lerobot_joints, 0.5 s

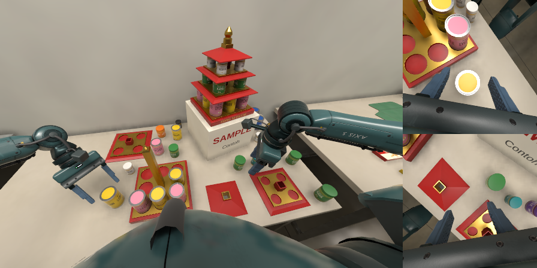R joints 70 73 -75 134 -97 81 0, 341 -237 901, 9 15 -98, 87 -50 0, 63. L joints 89 66 -108 101 -61 78 -106, 356 270 857, -38 -39 -84, -73 69 1, 72. Torso joints 364. Base. Head -10 44. Camera 110 -14 1295, 71 -12 -69, -17 -99 0
{"right_j1.pos": 69.7, "right_j2.pos": 72.7, "right_j3.pos": -75.3, "right_j4.pos": 133.5, "right_j5.pos": -97.5, "right_j6.pos": 80.5, "right_j7.pos": 0.1, "right_grip.pos": 57, "left_j1.pos": 89.0, "left_j2.pos": 65.7, "left_j3.pos": -108.4, "left_j4.pos": 101.2, "left_j5.pos": -60.8, "left_j6.pos": 78.3, "left_j7.pos": -106.1, "left_grip.pos": 66, "t1.pos": 363.5, "forward.pos": 0.0, "left.pos": 0.0, "turn_left.pos": 0.0, "pan.pos": -9.9, "tilt.pos": 43.9}

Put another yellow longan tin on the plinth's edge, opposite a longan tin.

{"right_j1.pos": 69.7, "right_j2.pos": 72.7, "right_j3.pos": -75.3, "right_j4.pos": 133.5, "right_j5.pos": -97.4, "right_j6.pos": 80.6, "right_j7.pos": 0.1, "right_grip.pos": 57, "left_j1.pos": 87.6, "left_j2.pos": 65.1, "left_j3.pos": -108.7, "left_j4.pos": 99.9, "left_j5.pos": -61.4, "left_j6.pos": 77.7, "left_j7.pos": -108.2, "left_grip.pos": 66, "t1.pos": 363.6, "forward.pos": -0.1, "left.pos": 0.0, "turn_left.pos": 0.0, "pan.pos": -9.9, "tilt.pos": 44.0}
